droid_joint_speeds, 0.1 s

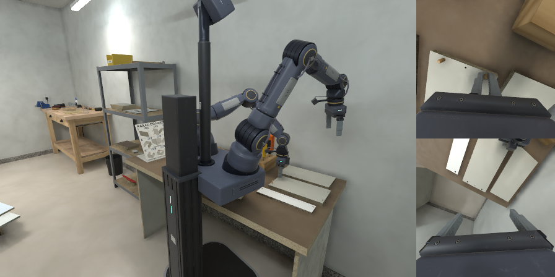R joints -2 19 -10 88 -19 64 43, 498 -329 355, 13 -3 -99, 70 71 7, 110. L joints -22 78 11 78 -45 44 3, 461 -87 34, 0 0 -100, 88 48 0, 13. Torso joints 584. Base. Camera -573 -764 597, 57 77 -27, 80 -59 -1

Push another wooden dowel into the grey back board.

[0.00, 0.00, 0.00, 0.01, 0.00, -0.01, 0.00, 0.00, 0.00, 0.00, 0.00, 0.00, 0.00, -0.01, 0.00, 0.78, 0.002, 0.000, 0.000, 0.00]
